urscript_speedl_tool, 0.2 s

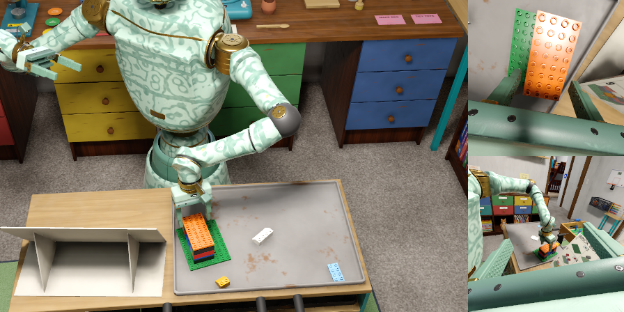R -450 1016 1326, 91 11 -40, -33 -39 -86, 110. L -89 1386 1102, 6 98 -19, -94 0 -34, 75. Base. Camera 1490, 2 71 70, 100 -2 0

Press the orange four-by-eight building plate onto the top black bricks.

speedl(in_tool([0.000, 0.000, 0.000, 0.00, 0.00, 0.00]), a=5) # right
rq_move(0) # right
speedl(in_tool([0.138, -0.006, -0.019, 0.00, 0.00, 0.00]), a=5) # left
rq_move(82) # left
set_base([0.000, 0.000, 0.00])
